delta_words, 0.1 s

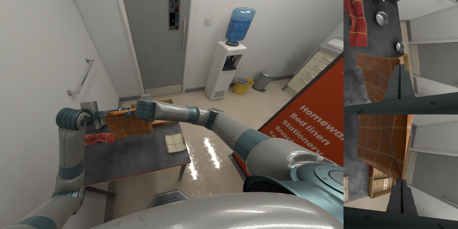R -135 507 473, -14 71 69, -14 -71 69, 2. L -384 508 425, -13 71 69, -15 -70 69, 2. Base. Head -12 50. Camera 1633, 0 77 64, 100 0 0

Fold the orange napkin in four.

R right 1 down 24 away 5 tipaway 0 close 2 L left 1 down 24 away 5 tipaway 0 close 2 B500500500
